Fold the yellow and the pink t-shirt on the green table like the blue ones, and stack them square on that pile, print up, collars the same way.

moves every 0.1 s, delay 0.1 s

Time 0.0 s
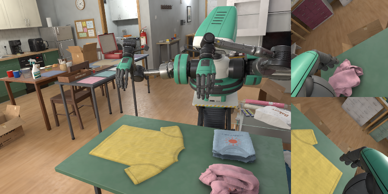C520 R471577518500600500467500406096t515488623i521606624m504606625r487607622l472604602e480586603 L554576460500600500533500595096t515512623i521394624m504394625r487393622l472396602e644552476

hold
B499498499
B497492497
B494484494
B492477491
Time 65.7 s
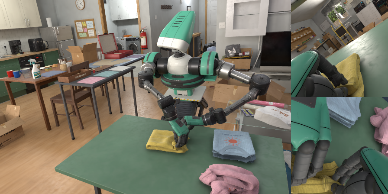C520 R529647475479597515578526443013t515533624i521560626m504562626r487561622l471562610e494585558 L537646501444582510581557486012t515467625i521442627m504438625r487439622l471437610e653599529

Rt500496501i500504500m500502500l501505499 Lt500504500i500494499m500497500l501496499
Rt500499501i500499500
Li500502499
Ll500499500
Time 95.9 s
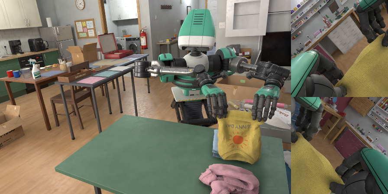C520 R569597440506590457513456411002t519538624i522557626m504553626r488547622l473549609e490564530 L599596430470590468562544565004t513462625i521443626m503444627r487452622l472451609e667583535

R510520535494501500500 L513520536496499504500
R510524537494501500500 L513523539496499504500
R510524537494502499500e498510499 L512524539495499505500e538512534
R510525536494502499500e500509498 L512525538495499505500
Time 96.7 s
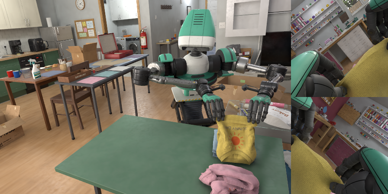C520 R578616470506581441509441420002t519538624i522557626m504553626r488547622l473549609e490574528 L609615459461580455554560560004t513462625i521443626m503444627r487452622l472451609e695594562

R510528534494500499500e514518493 L511528535496501504500
R510528534495500499500e517520493 L511529535496501504500
R510528534495500500500e520521493 L511529535496500504500
R509531533495500500500e522524493 L510531535497500504500
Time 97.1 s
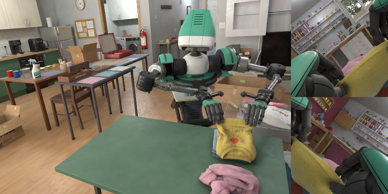C520 R583628484507575435508434425002t519538624i522557626m504553626r488547622l473549609e497583525 L613627473456575450550566556004t513462625i521443626m503444627r487452622l472451609e700598576

R509529530495500499500e522524495 L509530532497500503500
R506524523497500500500e518520497 L507524525498500502500
R504516515498500500500e512513499 L504516517
R501508507 L502508509500501501500
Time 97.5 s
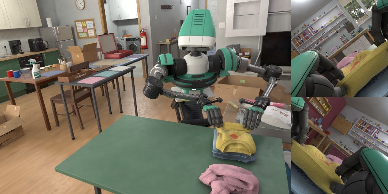C520 R586639495508571430508430429002t519538624i522557626m504553626r488547622l473549609e505591524 L617638485454571447547570553004t514462625i521443626m503444627r487452622l472451609e702602586

hold
L500501501500500500500
hold
hold
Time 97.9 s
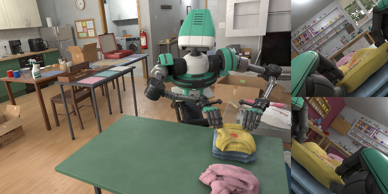C520 R586640496508571430507429430002t519538624i522557626m504553626r488547622l473549609e505592524 L617640486453571447547571553004t514462625i521443626m503444627r487452622l472451609e702601587

hold
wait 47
R500500501 L501500502
R501501503499500500500 L501501504500500501500
R501501505 L502502505499500501500
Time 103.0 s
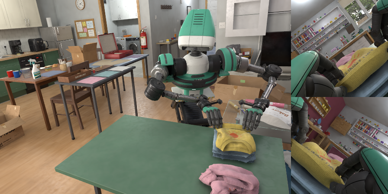C520 R587640496508571430507429430002t519538624i522557626m504553626r488547622l473549609e506592524 L617639486453571447547571552004t514462625i521443626m503444627r487452622l472451609e702601587

R501501506499500500500 L502502507499500501500
R501502506498500500500 L502502508499500501500
R501502506 L502503507499500501500
R501502505499500500500 L502502505
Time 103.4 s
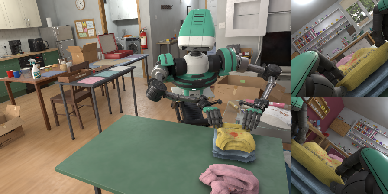C520 R587641499508569428507427432002t519538624i522557626m504553626r488547622l473549609e508594524 L618640489452569446546573551004t514462625i521443626m503444627r487452622l472451609e703600589

R501501503 L501501504
hold
L500500502
hold
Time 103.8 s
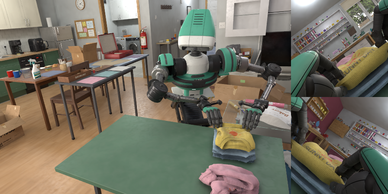C520 R588642500508568427507427432002t519539624i522558626m504553626r488547622l473549609e509595524 L618641490452568445546573551004t514462625i521443626m503444627r487452622l472451609e703600590

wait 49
R498499496 L499500497
R497499493 L498499494
R496498491 L497499492
R497498491t498517494 L498499492
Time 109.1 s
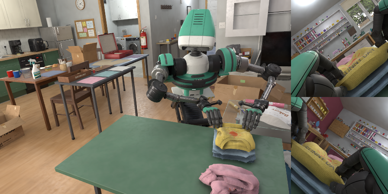C520 R587641498508568427507427432002t519539624i522558626m504553626r488547622l473549609e507594524 L618640488451568445546573551004t514462625i521443626m503444627r487452622l472451609e702601588

R498499493e498494499 L499500495
hold
L500500500
hold
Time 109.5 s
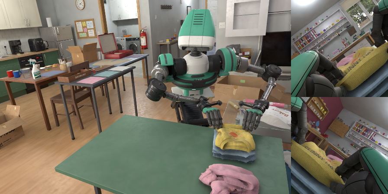C520 R587641497508568427507427432002t519539624i522558626m504554626r488547622l473549609e507593524 L617640486452568445546573551004t514462625i521443626m503444627r487452622l472451609e702602587

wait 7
Rt498515494i498488496m500494497r500501500l499501500 Lt503482493i500511496m502508496r500499500l500499500
Rt497505497i499496497m500501498r499508500l498507501 Lt502493497i500504498m501501498r500492500l499494501
Rt496493500i499505499m500510499r500513500l499513501 Lt501506499i500494499m501493498r500487501l499486501
Rt496488500i500508499m501513499r500515500l500517500 Lt501511500i500491499m500490498r500485500l500483500
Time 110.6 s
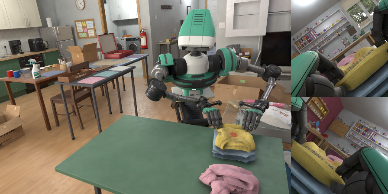C520 R587641497508568427507427432006t518538623i521560626m504557625r487554622l471555610e507593524 L617640486452568445546573551007t515463624i521441626m504442626r487446622l471445610e702602587

Rt497487501i500508500m501512500r501509499l501511500 Lt500512500i500491499m500490499r501491499l501489499
Rm500506500r500509500l501507499 Lt500509500r500492499l501494499
Rt499493501i500502500m500501500l501504500 Li500498500m500498500l500496500
Rt499493501 Lt500505500l500497500
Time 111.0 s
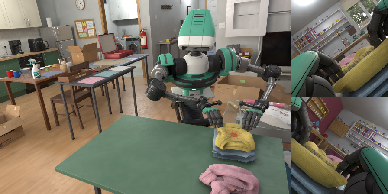C520 R587641496508568427507427432024t515529624i521567626m504568625r488566622l472568609e507593524 L617640486452568445546573551025t515472624i521432625m504432625r488434621l472432609e702602587

Lt500505501i500501500m500501500
Rt499494501 Lt500503501i499500500m500499500r500501500l500501500
Rt499494501 Lt500496500i500502500m500501500r500504500l500504500
Lt501489498i500505499m500502499
Lt501485496i500507498m500504499
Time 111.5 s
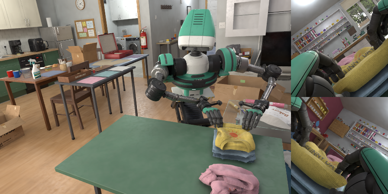C520 R587641496508568427507427432025t515527624i521567626m504567625r488568622l473569610e507592523 L617641486452569446546573551021t516470624i521435625m504433625r487436621l472434609e702602587

Lt501490498i500505499r500502500l500503500e501496497
Lt500498500i500501500r500502500
Lt499503501r500502500e502491495
Lt499503501r500502500l500502500e502489494
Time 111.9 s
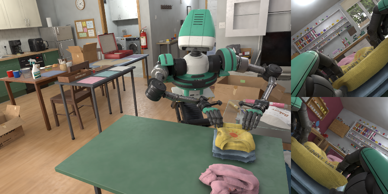C520 R587641496508568427507427432025t515527624i521567626m504567625r488568622l473569610e507593523 L617641487451568446546573551012t516464623i521437625m504435624r487438621l472437609e703600586

Lt499503501m500500501r500502500e502489494
R500500502 L501500501t499503501i500499501
R500500505501500500500 L502499504
R501500509502500500500t499495501 L503499508501500499500m500501500r500501500l501501500
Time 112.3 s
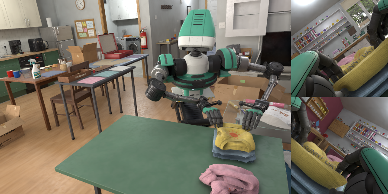C520 R587641497508569428507427432025t515527624i521567626m504567625r488568622l473569610e507593523 L618640487452568445546573551017t515468624i521436625m504435625r487440621l472438609e703596585

R501500512502500501500 L505499511502500498500
R501499514504500501500 L507498512503500498500i500501500
R501498515505500501500t500498501 L508498512504500497500r500501500l500501500
R500497515506500501500t501503500e500499500 L508498512505501496500
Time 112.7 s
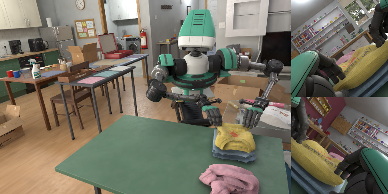C520 R587641503507573432508431428030t514522625i521567626m504567625r488568622l473569610e507594524 L621640492454572448548569554017t515468624i521437626m504436625r487441621l473439609e705592589

R499497514507500500500t501504499e500498500 L508497511505500495500m500501500
R499497512507500500500t501504499 L507496509506500495500
R498497508507500501500 L505497506506500495500t500505501i500496500m500497500r500492500l501493500
R497494505507500501500e497499501 L505494501505500495500e501489501
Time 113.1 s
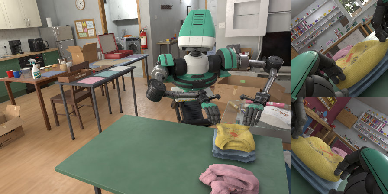C520 R587640508507579439508439421026t515526624i521567626m504567625r488568622l473569610e506594524 L624639496460579454553561559017t515469624i521437625m504436625r487440621l473438609e706587593

R497492503508500501500e491495500 L504492500505500495500r500492500l500493500e501489500
R497489502508500501500e490493500 L504488501506500495500t500502500l499496500e501490500
R497486503508500501500e490492501 L503487502507500495500e502492501
R497484502507500501500e491492501 L503484501506501495500e501493501
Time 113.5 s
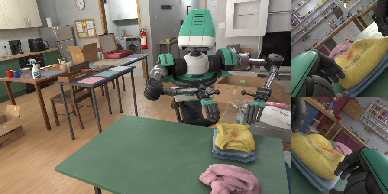C520 R585636510505586449509449415025t515527624i521567626m504567625r488568622l473569610e502591524 L626635496466586461557551564025t515473625i521433626m504433625r487433621l472431609e707584594

R498482501507499501500e491491501 L503482499506501495500
R498484500507500501500e492492501 L502484499505500496500
R498487501505500500500e495494501 L501487499503500497500
R499492500502500500500 L500492499502500498500
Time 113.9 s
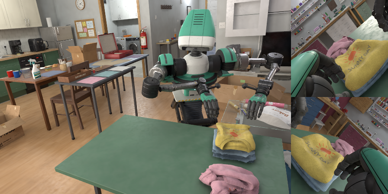C520 R584629510505590457510457410025t515527624i521567626m504567625r488568622l473569610e499588525 L627629496471590468560543567025t515473625i521433626m504433625r487432621l472431609e707582593

R500497500501500500500 L500497500
hold
hold
hold
Re499509502
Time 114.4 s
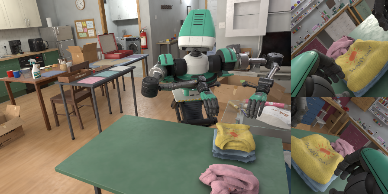C520 R584629510505591458510458410025t515527624i521567626m504567625r488568622l473569610e499587525 L627628496472591469560542568025t515473625i521433626m504433625r487432621l472431609e707582593

Re497525506
Re496536510
R500500500e496540512
Re498540514
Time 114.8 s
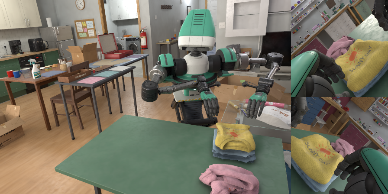C520 R584629510505591458510458410025t515527624i521567626m504567625r488568622l473569610e498600528 L627628496472591469560542568025t515473625i521433626m504433625r487432621l472431609e707582593

Re500539516
R500499500e501538518 L500499500
Re503537520
Re504535522
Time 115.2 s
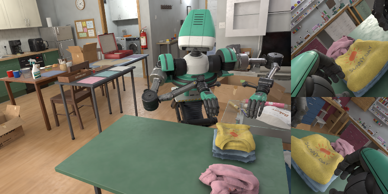C520 R584629510504591459509458410025t515527624i521567626m504567625r488568622l473569610e498617536 L627628496472591469560542568025t515473625i521433626m504433625r487432621l472431609e707582593

Re506534524
R501500500e508534526
Re510533528
R501500500499500500500e511531529
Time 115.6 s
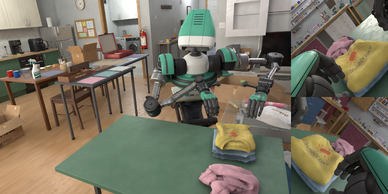C520 R584629510504591459510458410025t515527624i521567626m504567625r488568622l473569610e502631547 L627628496472591469560542568025t515473625i521433626m504433625r487432621l472431609e707582593

Re513529531
R498497496500498500500e507520524
R495493488501494500500e495505510
R492490479501489500500e483494499
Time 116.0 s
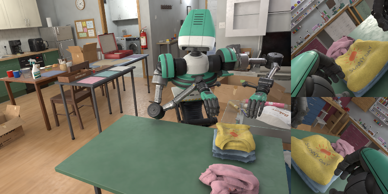C520 R584628509505591459512459410025t515527624i521567626m504567625r488568622l473569610e505639556 L627628496472591469560542568025t515473625i521433626m504433625r487432621l472431609e707582593

R490488473502486500500e477488494
R489489472502484500500
R489493474502484500500
R489497477501484500500
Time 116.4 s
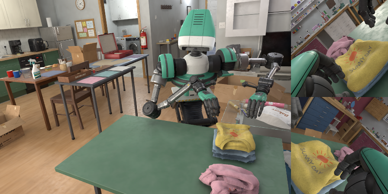C520 R580624498512592464531462413025t515527624i521567626m504567625r488568622l473569610e494634554 L627628496472591469560542568025t515473625i521433626m504433625r487432621l472431609e707582593

R488499479500483499500
R486502480499483499500
R484504482499483499500
R483504484499484498500
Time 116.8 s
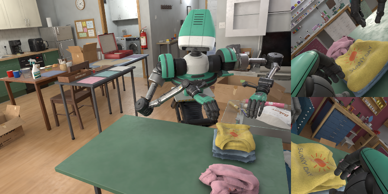C520 R575624489521592468551462423025t515527624i521567626m504567625r488568622l473569610e482627557 L627628496472591469560542568025t515473625i521433626m504433625r487432621l472431609e707582593

R483504486499484498500
R484505487499484499500
R485506488499483499500
R486507489499483498500
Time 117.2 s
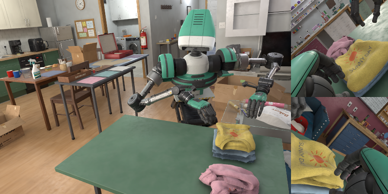C520 R568626483529592473568460438025t515527624i521567626m504567625r488568622l473569610e474620559 L627628496472591469560542568025t515473625i521433626m504433625r487432621l472431609e707582593

R486507490499484497500
R486509491499484498500
R486510492499484498500
R487511493499483497500
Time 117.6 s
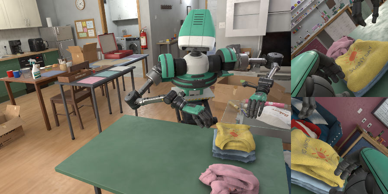C520 R562630479538590480579457457025t515527624i521567626m504567625r488568622l473569610e472618559 L627628496472591469560542568025t515473625i521433626m504433625r487432621l472431609e707582593

R488512494499483497500
R490512495498486498500
R492508497498490498500
R495504499499494499500
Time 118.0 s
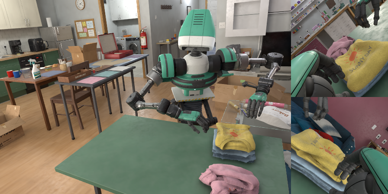C520 R558635477545588487585453476025t515527624i521567626m504567625r488568622l473569610e475621557 L627628496472591469560542568025t515473625i521433626m504433625r487432621l472431609e707582593

R498502500500497500500
hold
hold
hold
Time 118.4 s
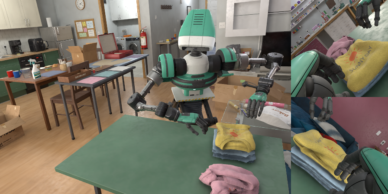C520 R557636477546588489586453479025t515527624i521567626m504567625r488568622l473569610e476621557 L627628496472591469560542568025t515473625i521433626m504433625r487432621l472431609e707582593

Rt504502500i500504501m500501501
Rt527513498i501523500m499513504r500505501l500501500
Rt546533485i503549492m499540503r498527502l496511499
Rt547550469i505559480m500568489r496555493l493524496
Rt522559457i504548476m501564480r495565478l490541485
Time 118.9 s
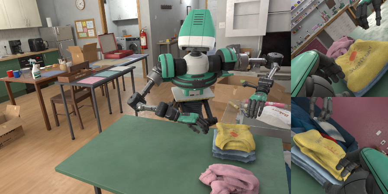C520 R557636477546588489586453479037t551546618i523602624m503593630r487584624l471575609e476621557 L627628496472591469560542568025t515473625i521433626m504433625r487432621l472431609e707582593

Rt496549461i503530479m501545475l492538481
Rt488528478r499521485l495525484
Rt493510491i501506493m500509491r500509491l498509492
Rt494504498i500502497m500504496r500505495l499506494
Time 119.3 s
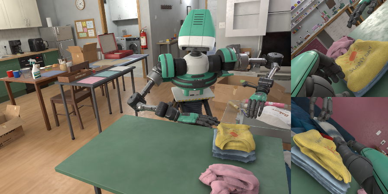C520 R557636477546588489586453479030t560601575i527642599m504650605r482640602l461617591e476621557 L627628496472591469560542568025t515473625i521433626m504433625r487432621l472431609e707582593

R505500500t496502500i500500499r500504496l499505495e499498498
R512500500i500499500
R520501499500501500500i500499500
R526502498500502500500i500503495
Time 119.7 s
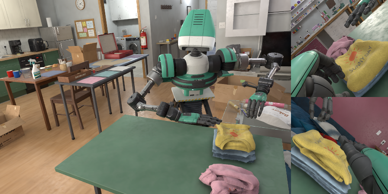C520 R560636477546588489586453479028t556604575i526639602m504653602r482645597l460623585e477621555 L627628496472591469560542568025t515473625i521433626m504433625r487432621l472431609e707582593

R529503498500502500500t501500500
R530505498500502500500
R529506497
R529507496500502500500i501503496
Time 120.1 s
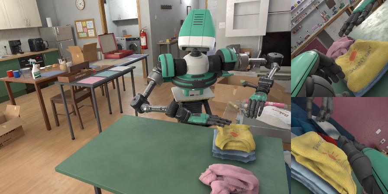C520 R572638476545588488585453477029t557603575i526640601m504653602r482645597l460623585e484624551 L627628496472591469560542568025t515473625i521433626m504433625r487432621l472431609e707582593

R528508496500502500500t498501500
R528509496499502500500t499501500
R527511496499502500500t501500500
R526513495500503499500t501500500
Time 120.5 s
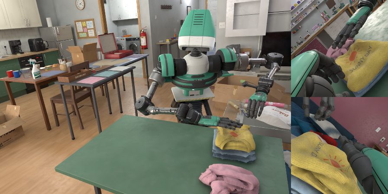C520 R585642474544589487585454474028t556604574i527641601m504653602r482645597l460623585e491626547 L627628496472591469560542568025t515473625i521433626m504433625r487432621l472431609e707582593

R522513495t499500500
R516510497499502500500
R509505499
hold
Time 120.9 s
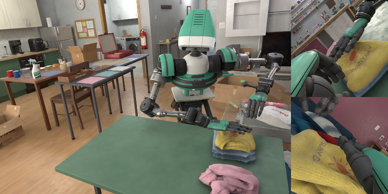C520 R593647472544588485584453472028t555604574i527641601m504653602r482645597l460623585e497628546 L627628496472591469560542568025t515473625i521433626m504433625r487432621l472431609e707582593

hold
hold
hold
Ri500499500e498496498
Ri500503496e491487494
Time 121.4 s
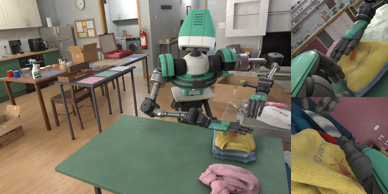C520 R593647472544588485584453472028t555604574i527641601m504653602r482645597l460623585e496627546 L627628496472591469560542568025t515473625i521433626m504433625r487432621l472431609e707582593

Re486479489
Re484475487
R500500500e486474487
R500500500e489474488
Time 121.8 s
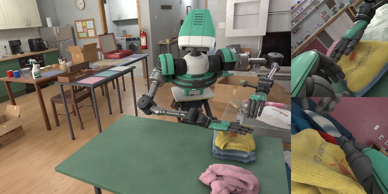C520 R593647472544588485584453472028t555604574i526641601m504653602r482645597l460623585e490617541 L627628496472591469560542568025t515473625i521433626m504433625r487432621l472431609e707582593

Ri500499500e491475489
Ri500503496e493475490
R499500500e494475490
Re497481493
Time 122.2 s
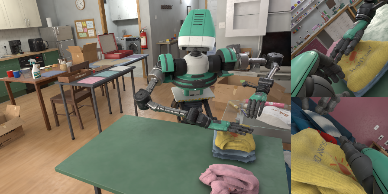C520 R593647472545588485584453472028t555604574i526639602m504653602r482645597l460623585e487607536 L627628496472591469560542568025t515473625i521433626m504433625r487432621l472431609e707582593

R499500500501500500500
hold
Ri500499500
Ri501503496
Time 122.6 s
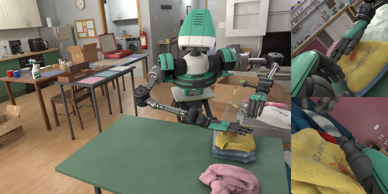C520 R593647471545588485584453472028t555604574i526641600m504653602r482645597l460623585e486605536 L627628496472591469560542568025t515473625i521433626m504433625r487432621l472431609e707582593

hold
R501502501
R501504500
R500507500
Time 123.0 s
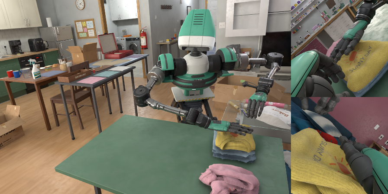C520 R593648472545588485584453472028t555604574i527641600m504653602r482645597l460623585e487605536 L627628496472591469560542568025t515473625i521433626m504433625r487432621l472431609e707582593

R500509500i500499500
R501510500i500503497
R501510499
R501510500
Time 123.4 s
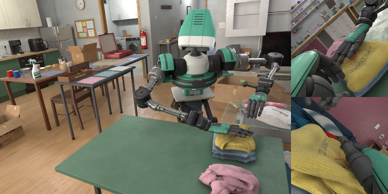C520 R594651471545588485584453472028t555604574i526640601m504653602r482645597l460623585e488608536 L627628496472591469560542568025t515473625i521433626m504433625r487432621l472431609e707582593

R501510500i500500499
R500508500i500500499
R500506500
R500503500i500503496
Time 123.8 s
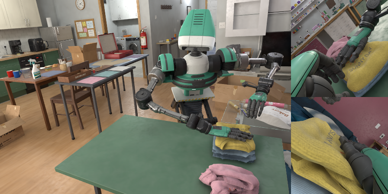C520 R594656471545588485584453472028t555604574i526640601m504653602r482645597l460623585e489610537 L627628496472591469560542568025t515473625i521433626m504433625r487432621l472431609e707582593

hold
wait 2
Ri500499500
Ri501503496
hold
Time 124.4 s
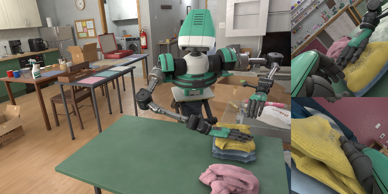C520 R594656471545588485584453472028t555604574i526639602m504653602r482645597l460623585e489610537 L627628496472591469560542568025t515473625i521433626m504433625r487432621l472431609e707582593

Ri501505494
hold
Ri500499500
R500501500i500499500
